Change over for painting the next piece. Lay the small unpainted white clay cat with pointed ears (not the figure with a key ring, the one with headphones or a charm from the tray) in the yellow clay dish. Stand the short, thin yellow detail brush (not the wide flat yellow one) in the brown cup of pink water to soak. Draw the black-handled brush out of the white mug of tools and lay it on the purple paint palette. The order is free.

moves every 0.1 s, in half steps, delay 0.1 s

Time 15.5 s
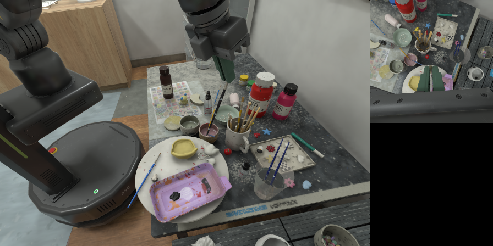C545 R519556335528596510556492417005e434455371

R475574455483504536500
R477584463483504534500
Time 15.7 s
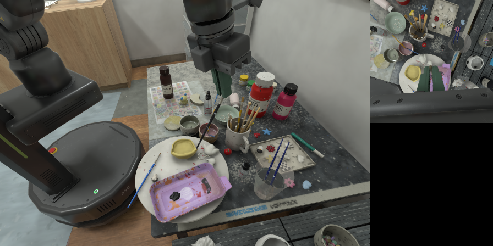C545 R516563329515599504555495417005e440460369

R480590466481504535500
R481590468481504535500
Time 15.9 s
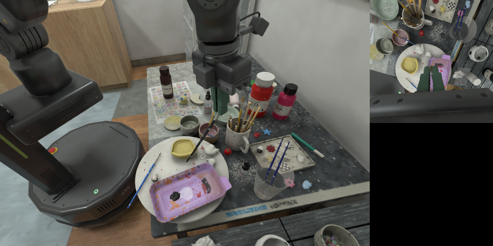C545 R514572325503600497555496416005e447467368

R481590470483504534500
R479588471483506534500
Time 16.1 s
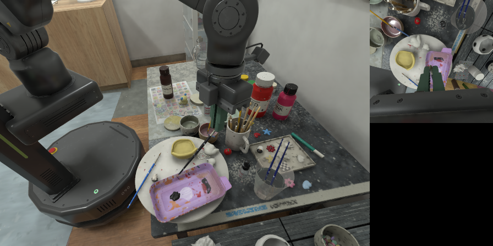C545 R512582322490599490554497416005e453476367

R481586470483506534500
R481582470482504532500
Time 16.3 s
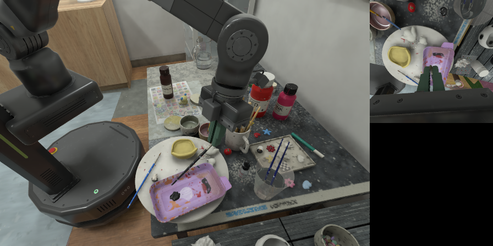C545 R510592319477596484552499415005e460486366

R482576474483502530500
R486556481488502522500
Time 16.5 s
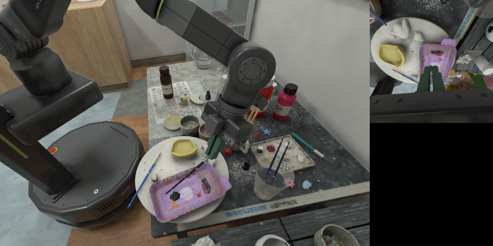C545 R508600315465591479551500414005e464496365

R492534488492502515500
R496514493
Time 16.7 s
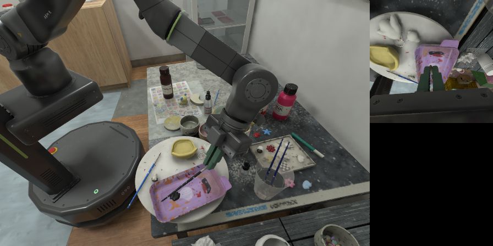C545 R507606313458587475550500414005e467502364

hold
R498498501
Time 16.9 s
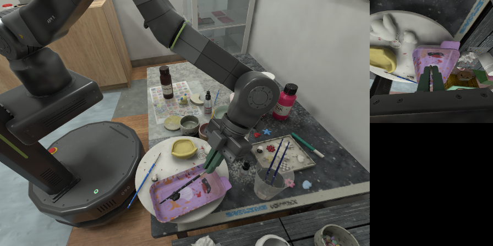C545 R507607313456586475550500414005e467503364

hold
R500500500500502500500
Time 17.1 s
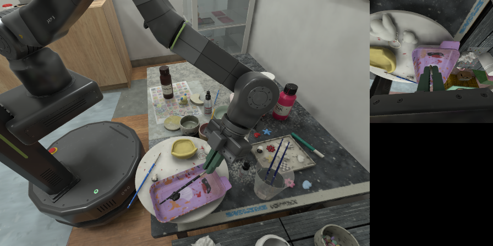C545 R507607313457586475550500414005e467503364

R501502496499508502500
R499508490498516507500
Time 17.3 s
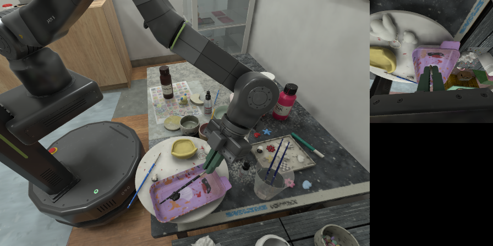C545 R507607313456586475549500413005e467504364

R501516483497528511500
R504522478494538514500
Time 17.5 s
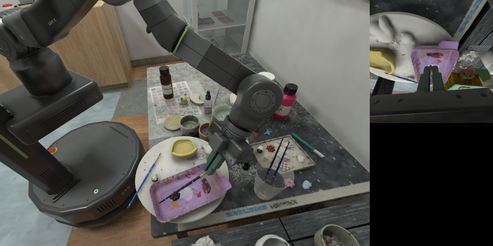C545 R507609311452585478543500410005e469511362

R503530482496534514500
R499536490496522509500
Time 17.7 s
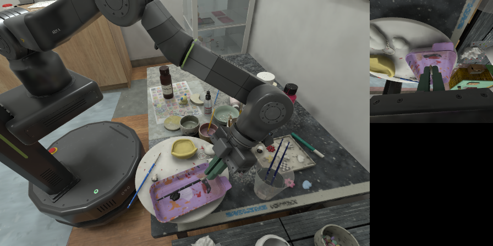C545 R508611309444581483529500404005e470523359

R499530496
R499522498
